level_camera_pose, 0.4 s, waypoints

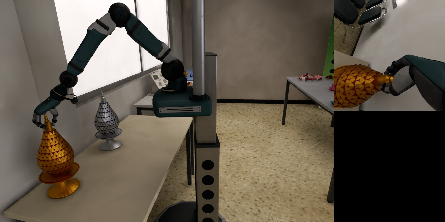R -567 324 886, -23 94 25, -76 -2 -65, 24, tips 16 25 124, 24 65 125, 6 65 125. Base. Camera 677, -2 31 95, 100 6 0
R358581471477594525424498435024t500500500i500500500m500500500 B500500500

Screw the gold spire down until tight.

R358581471480595523421498439009t501523493i499490497m500488496
